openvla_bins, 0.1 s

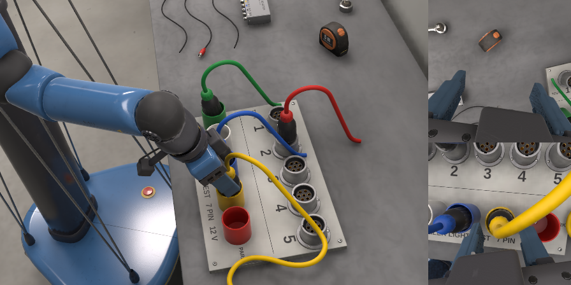R 17 63 1040, 44 47 77, 40 66 -63, 50. L 189 -369 1204, 33 66 67, -26 75 -61, 94. Base. Camera 922, -10 -65 -75

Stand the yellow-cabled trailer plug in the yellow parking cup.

122 120 115 128 128 128 136 128 128 128 128 128 128 255 128 128 128
